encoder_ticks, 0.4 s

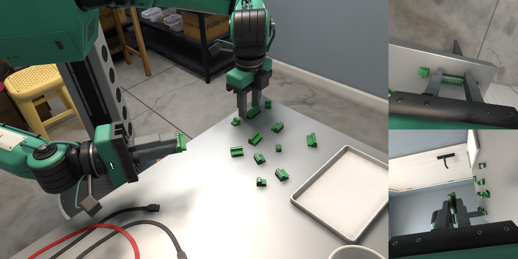R joints 63 -18 -74 50 -36 37 2, 549 424 114, -19 98 0, -1 0 -100, 14. L joints -43 64 49 118 75 -101 51, 333 590 15, 0 0 -100, -69 73 0, 40. Torso joints 576. Camera 939 515 473, -76 -9 -64, -2 99 -12
2768,1844,1207,2615,1641,2468,2066,14,1555,2773,2611,3393,2897,894,2629,40,576

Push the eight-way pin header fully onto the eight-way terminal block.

2768,1844,1207,2615,1641,2468,2066,0,1565,2785,2628,3395,2916,870,2620,31,576
